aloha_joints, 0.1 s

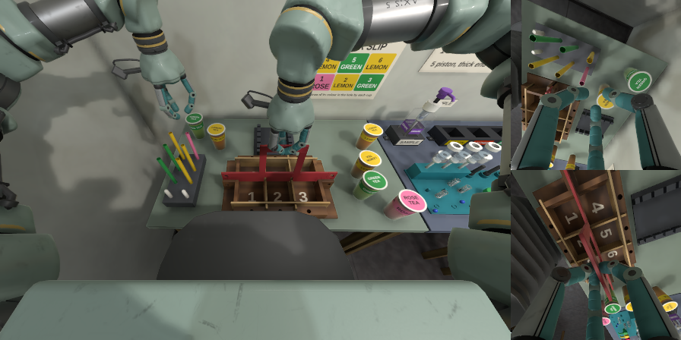R joints 116 25 -97 118 -101 101 -71, 391 -71 194, 4 -2 -100, 64 -77 4, 0, tips 0 -6 145, 8 7 146, -6 1 145. L joints 107 38 -90 90 -121 126 59, 523 218 215, -1 0 -100, 64 77 -1, 24, tips 0 20 147, 18 -10 146, -17 -10 147. Torso joints 244. Base. Head 0 54. Camera 99 1 510, 58 0 -81, 0 -100 0
[1.860, 0.663, -1.563, 1.571, -2.107, 2.192, 1.032, 0.17, 0.000, 0.020, 0.147, 0.018, -0.010, 0.146, -0.017, -0.010, 0.147, 2.024, 0.434, -1.698, 2.061, -1.763, 1.769, -1.231, 0.00, 0.000, -0.006, 0.145, 0.008, 0.007, 0.146, -0.006, 0.001, 0.145, 0.244, 0.000, 0.000, 0.000, 0.000, 0.942]

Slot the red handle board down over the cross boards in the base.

[1.860, 0.663, -1.563, 1.570, -2.107, 2.192, 1.032, 0.17, 0.000, 0.020, 0.147, 0.017, -0.010, 0.147, -0.017, -0.011, 0.147, 2.023, 0.440, -1.701, 2.065, -1.766, 1.768, -1.231, 0.28, 0.000, 0.022, 0.124, -0.025, -0.015, 0.114, 0.028, -0.016, 0.112, 0.244, 0.000, 0.000, 0.000, 0.000, 0.942]
